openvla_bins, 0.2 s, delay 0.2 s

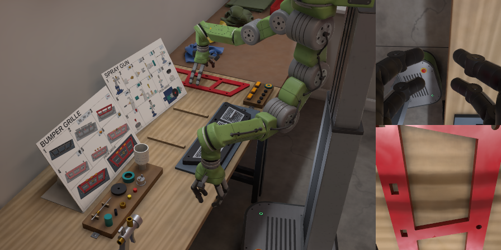R 74 -249 2372, 1 82 58, -43 53 -74, 126, tips 18 -100 128, 18 101 130, -18 101 130, -18 -101 130. L 72 243 1541, 0 81 58, -90 -24 35, 29, tips 18 23 146, 18 -23 146, -18 -23 146, -18 23 146. Base. Camera 1209, 0 -81 -58

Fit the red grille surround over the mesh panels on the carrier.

128 134 132 128 127 129 255 128 130 130 128 125 129 128 125 130 128 131 130 128 128 128 128 128 128 60 128 128 128 128 128 128 128 128 128 128 128 128 128 128 128
